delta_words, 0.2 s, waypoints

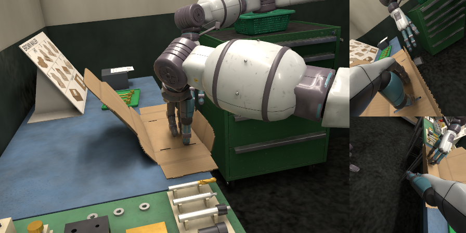R 56 348 1113, 2 95 32, -11 32 -94, 35, tips 72 128 92, 38 177 120, 7 190 126. L -11 371 780, 0 100 0, 23 0 -97, 40, tips 23 -27 153, 30 -87 154, 6 -87 154. Base. Camera 1243, -3 38 92, 100 9 0

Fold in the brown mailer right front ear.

R left 10 up 5 away 9 tipaway 3 ccw 4 tipright 2 close 1m500499500 L down 12 near 1 tipaway 0 close 1t499498500i500498501m500499500 B500500500
